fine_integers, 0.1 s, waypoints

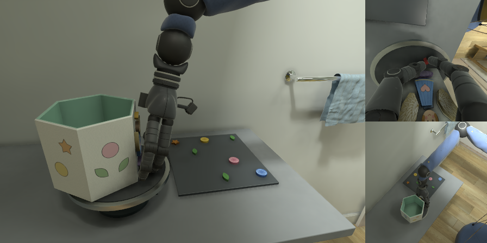R 735 -32 116, -11 32 -94, -93 29 21, 25, tips 0 -12 177, 15 13 178, -15 58 178. Camera 346 129 408, 76 -50 -42, -54 -84 2
73462,-3155,11597,-17358,24435,5010,2496,0,-1184,17664,1517,1321,17821,-1517,5803,17814

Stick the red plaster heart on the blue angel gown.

73506,-3102,11634,-17149,24534,4953,2386,0,-1118,17649,1517,1265,17801,-1517,5759,17810
